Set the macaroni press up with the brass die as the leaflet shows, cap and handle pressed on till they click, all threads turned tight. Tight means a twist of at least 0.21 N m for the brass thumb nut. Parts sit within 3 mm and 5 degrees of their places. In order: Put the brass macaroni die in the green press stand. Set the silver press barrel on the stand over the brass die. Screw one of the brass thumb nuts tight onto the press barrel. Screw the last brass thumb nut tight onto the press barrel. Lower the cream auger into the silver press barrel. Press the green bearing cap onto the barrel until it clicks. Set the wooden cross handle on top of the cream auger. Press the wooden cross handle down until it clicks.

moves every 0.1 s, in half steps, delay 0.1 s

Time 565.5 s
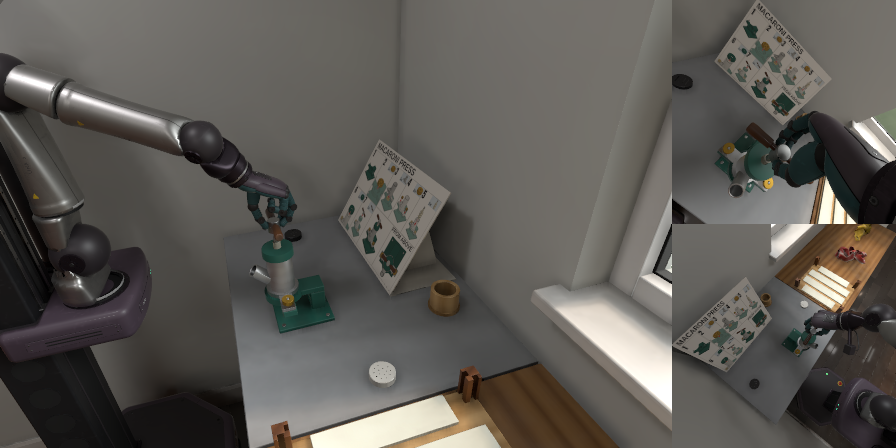C530 R460612446500600500589500545020t515530624i524564625m507566624r490543556l478541551e354531437

R498498500
hold
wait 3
R500502498500504500500
R500506498500506498500t502514496m499493498
R500510498500506500500
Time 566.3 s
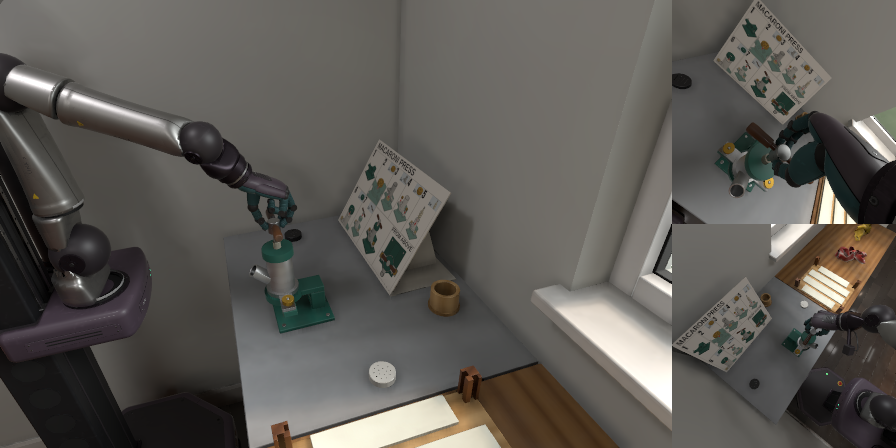C530 R460612446500600500590500544020t515530624i524564625m506566625r490543556l478541551e353531437

R498512500
R499512498500502500500
R498514500
R499514498
R499516498
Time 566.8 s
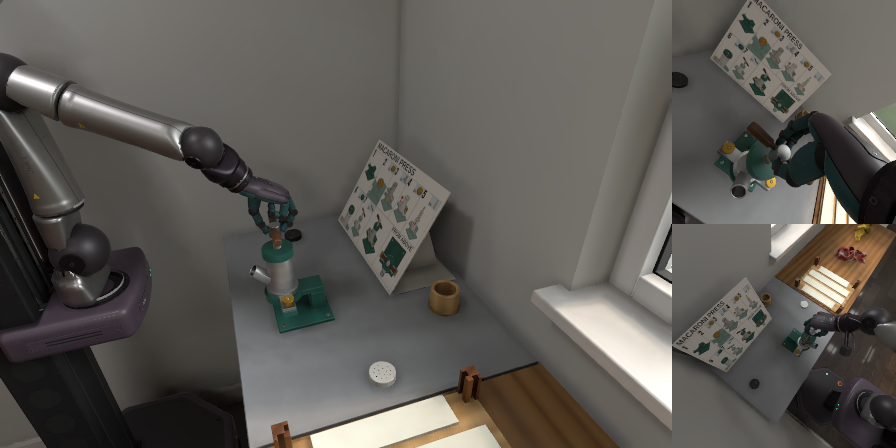C530 R460615446500600500591500542020t516530624i524564625m506565625r490543556l478541551e354531437

R499514498
R499514498
R498514500
hold
R498506500
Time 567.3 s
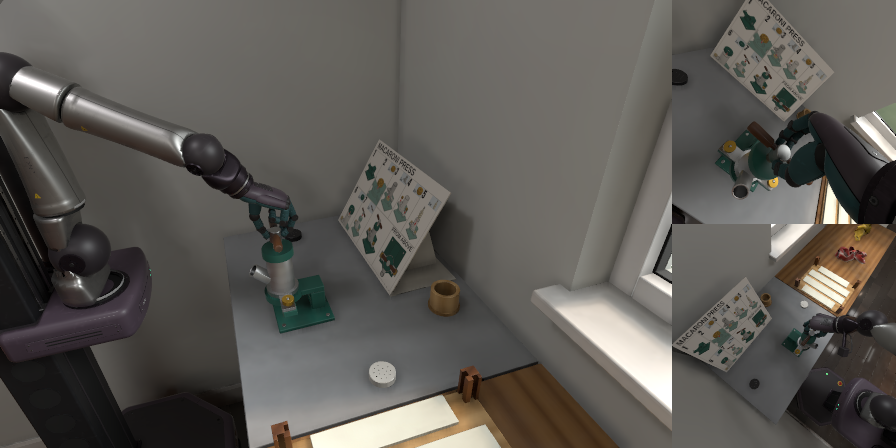C530 R460618446500600500591500542020t516530624i524564625m506565625r490543556l478541551e355531437

hold
hold
R499502498
hold
R498498500
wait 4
R500500498t500507499i499496499m500497499
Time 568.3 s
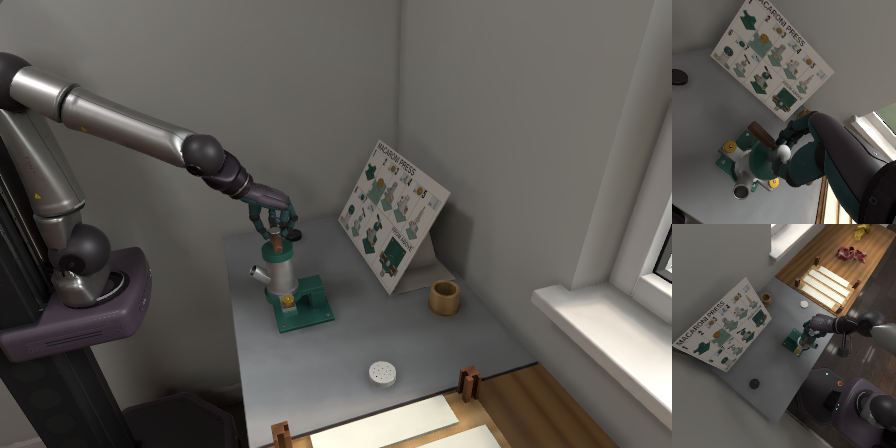C530 R460618446500600500591500542020t516529624i524564625m506565625r490543556l478541551e355531437

Rt499500500i500499500m500499500
Rt500498500i500502500m500502500
Rt500496500i500505500m500505500
Rt500495500i500507500m500507500r500499502l500499501
Rt500495500i500506500r500497503l501497503
Rr500499505l501498505
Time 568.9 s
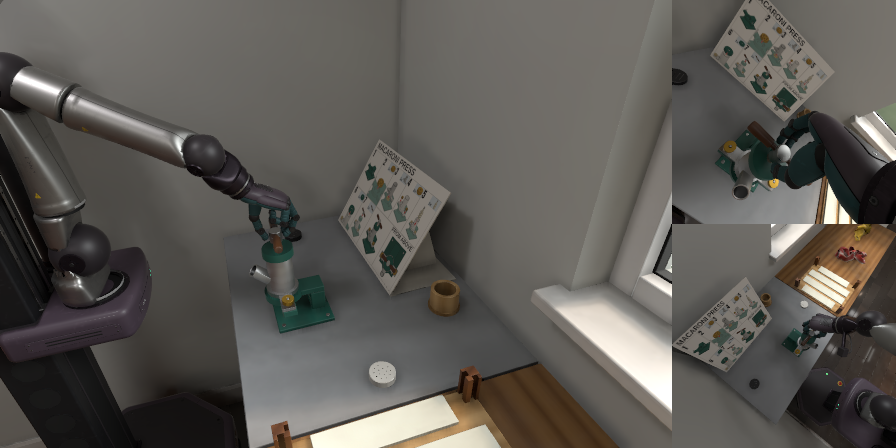C530 R460618446500600500591500542033t515523624i524571625m506572625r490542557l478540552e356531437

Rr500499503
R499492498r500501505
R499482498r500499505l500500502
R500468498
R500460498r500499503l500500502
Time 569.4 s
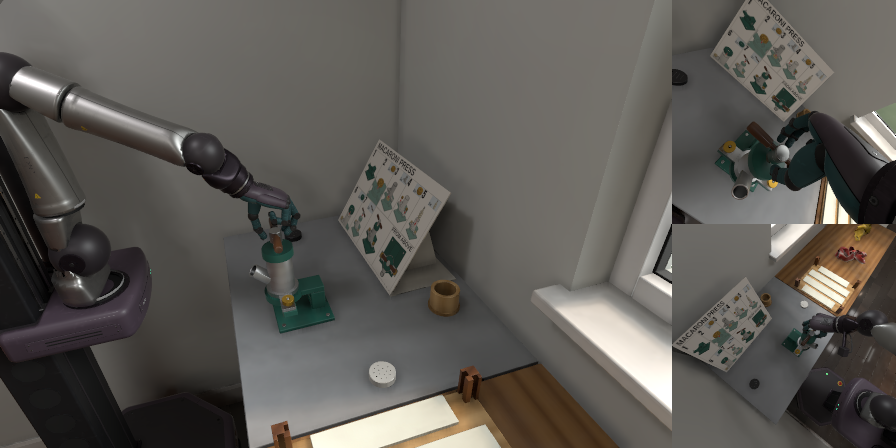C530 R460617446500600500591500542036t515522624i524572625m506573625r490541564l479539557e355531437

R500464500
R500476500l500500502
hold
hold
hold
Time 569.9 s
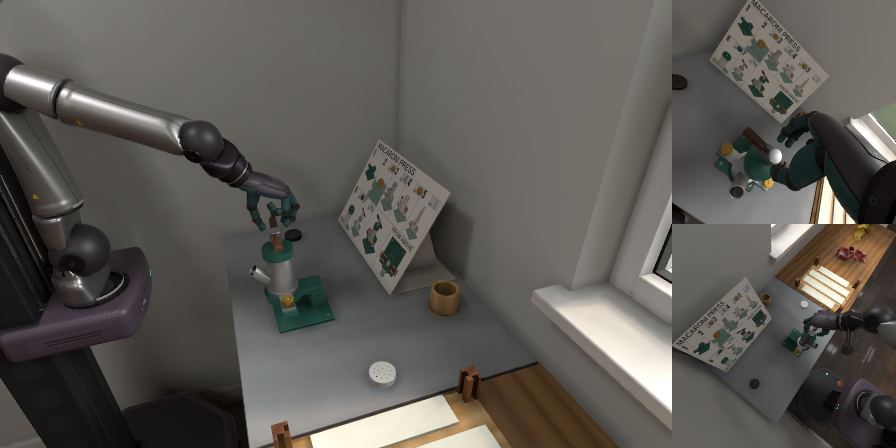C530 R460612446500600500591500542036t515522624i524572625m506573625r490540566l478539559e353531436

hold
Rt500504500i499495500m500495500
hold
hold
Rt500503500i500495500m500495500
Rt500503500m500495500
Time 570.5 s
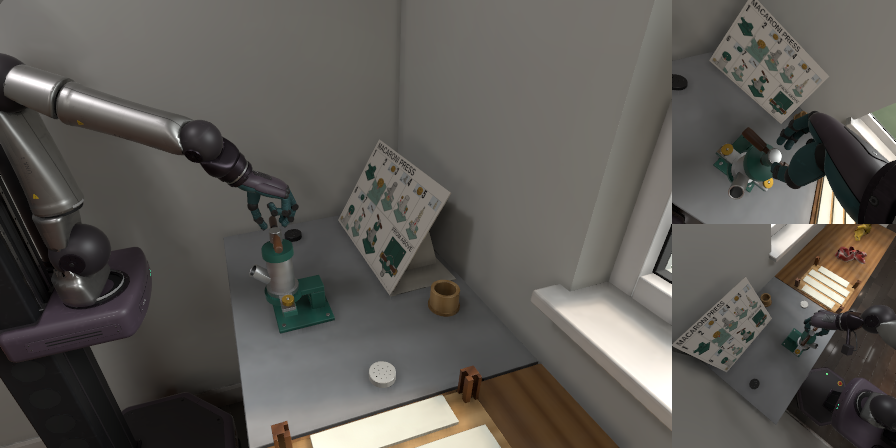C530 R460612446500600500591500542026t516526624i523567625m506567625r490540566l478539559e353531436

Ri500496500
Rt499503500i500495500m500495500
Rt499503500i500495500m501495500
Rt500503500i500495500m501495500
Rt500504500i500495500m500495500
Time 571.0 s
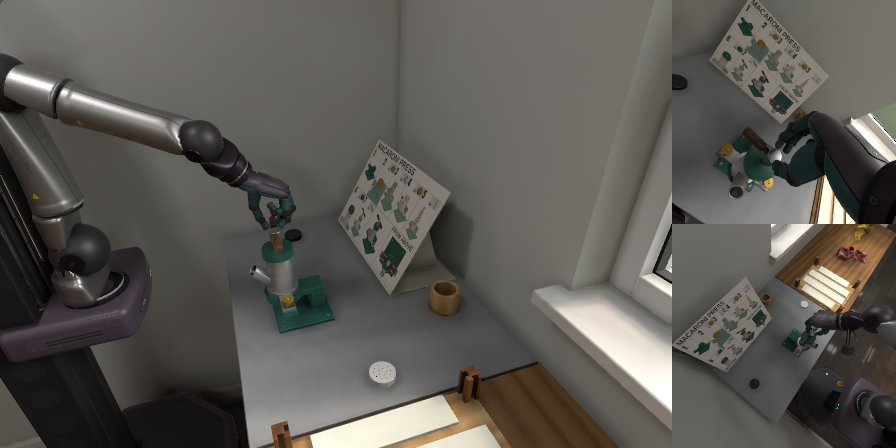C530 R460612446500600500591500542015t515530624i524560625m506560625r490540566l478539559e353531436

Rt500504500
Rt500504500
Rt500504500
Rt500504500
Rt500503499i500498499m500498499
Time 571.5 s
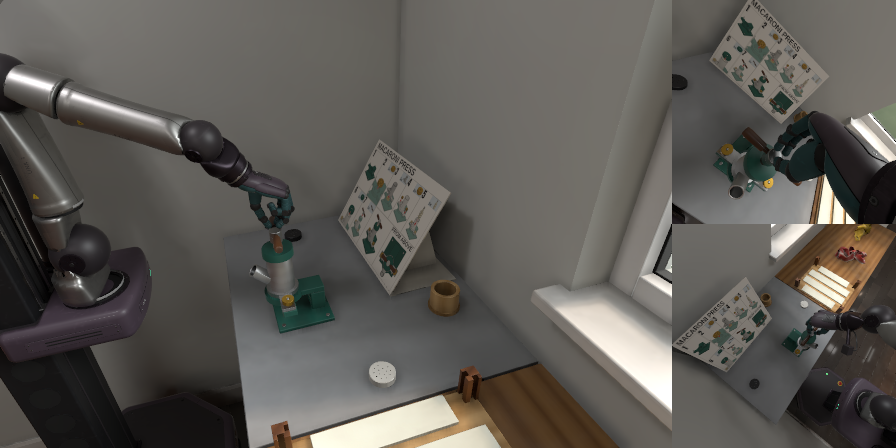C530 R460612446500600500591500542006t515535624i524556625m506556625r490540566l478539559e353531436

Rt501510496i499494498m500494497r500500498l501500498
R499502498t500503499i500498499m500498499r500500499l501500500
R499510498t501508498i499496499m500497499r500500498l501500499
R499518498t501514495i499494498m499495498r500500497l500501498
R499522498t502518492i498492496m499492496l501500497
